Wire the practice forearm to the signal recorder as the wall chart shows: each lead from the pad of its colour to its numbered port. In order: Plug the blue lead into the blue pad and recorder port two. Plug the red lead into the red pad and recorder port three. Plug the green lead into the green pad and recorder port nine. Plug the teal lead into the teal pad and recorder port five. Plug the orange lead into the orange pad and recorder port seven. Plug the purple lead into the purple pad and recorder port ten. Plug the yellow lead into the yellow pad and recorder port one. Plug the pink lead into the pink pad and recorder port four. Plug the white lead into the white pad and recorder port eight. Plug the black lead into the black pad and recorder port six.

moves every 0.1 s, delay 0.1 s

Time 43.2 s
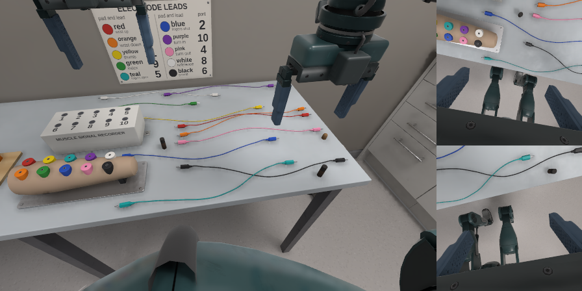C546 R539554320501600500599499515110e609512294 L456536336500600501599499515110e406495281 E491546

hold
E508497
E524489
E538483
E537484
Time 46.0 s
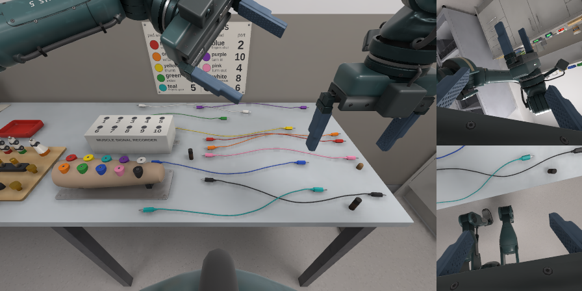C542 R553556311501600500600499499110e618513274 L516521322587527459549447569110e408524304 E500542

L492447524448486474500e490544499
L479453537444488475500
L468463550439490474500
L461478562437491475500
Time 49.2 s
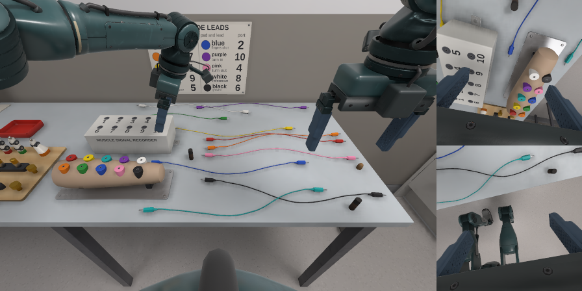C542 R553556311501600500600499499110e618513274 L462575366466594499503500400110e434514309 E500542

hold
hold
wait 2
R498501499499501501500
R495502497497502502500
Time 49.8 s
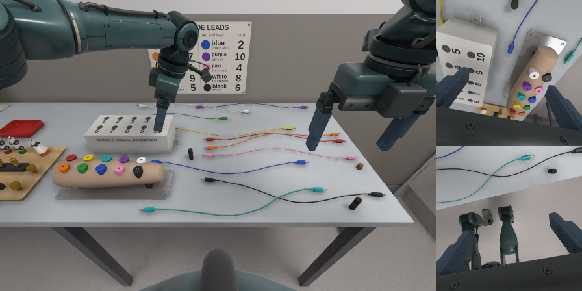C542 R553556311501600500600499499110e618513274 L462575366466594499503500400110e433514309 E500542

R492503495496503504500
R489503494494504506500
R486504492492506507500e499500502
R482504491491507508500e498498502
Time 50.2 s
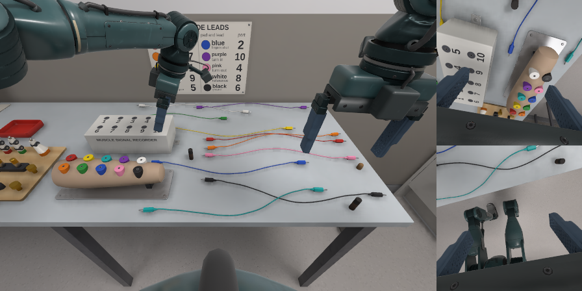C542 R550557309495600494600505494110e618514275 L462575366466594499503500400110e433514309 E500542

R479503489489509510500e498501503
R476502488486511511500e498502504
R473501487484513511500e497501505
R471498488482515512500e497503506
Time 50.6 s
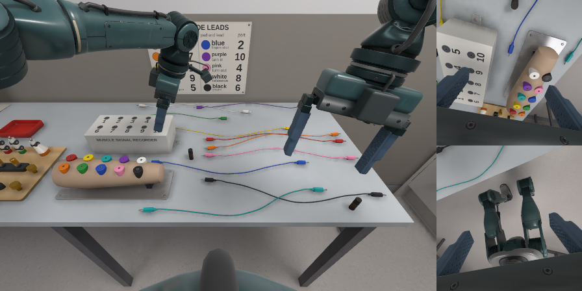C542 R540558305479595479596517478110e616514277 L462575366466594499503500400110e433514309 E500542

R469495489480517512500e497504506
R467492491477520512500e497504506
R466488494474522512500e497504506
R466485498472523511500e496504507
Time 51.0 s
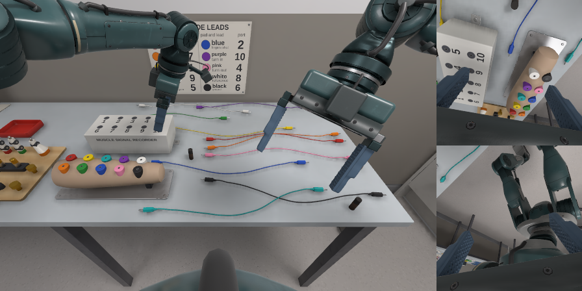C542 R527556300455580461583522448110e615515279 L462575366466594499503500400110e433514309 E500542

R466483504469525510500e496504507
R467481512467527510500e496505507
R468481520464528509500e496507508
R471482528461529507500e495508509
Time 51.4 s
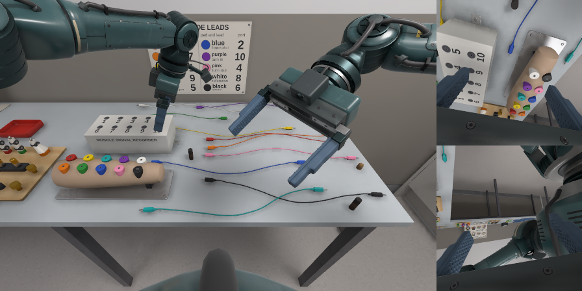C542 R511549302427550454553500415110e613517283 L462575366466594499503500400110e433514309 E500542

R475485537458530506500e495507508
R479491546455531505500e495507508
R484498553453531505500e495507508
R491507559452532504500e495508508
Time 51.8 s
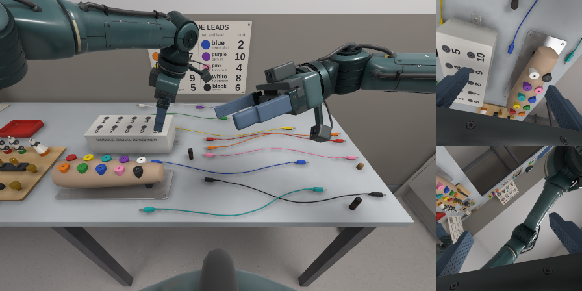C542 R500543318406518472515447417110e610520287 L462575366466594499503500400110e433514309 E500542

R498518561451531503500e495509508
R505530562449531503500e494508508
R511541562448532503500e494509508
R518552562448535501500e493508508
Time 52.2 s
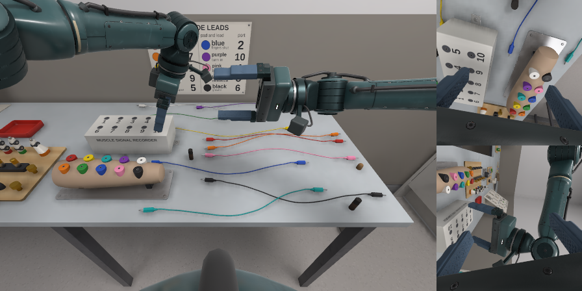C542 R499550344401506512491403475110e607523291 L462575366466594499503500400110e433514309 E500542

R522558558456535496500e490507510
R522552552470532488500e487502511
R519537544486525481500e485498511
R517521538497519476500e482494511
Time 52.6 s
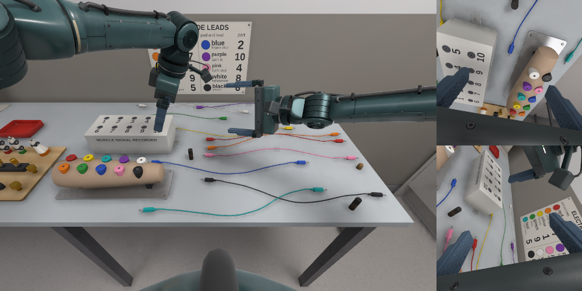C542 R508573369419531550492410543110e603525295 L462575366466594499503500400110e433514309 E500542

R517510533501514473500e481491510
R518502529502512472500e482492509
R519499525502511472500e481493509
R520496520501511474500e481493508
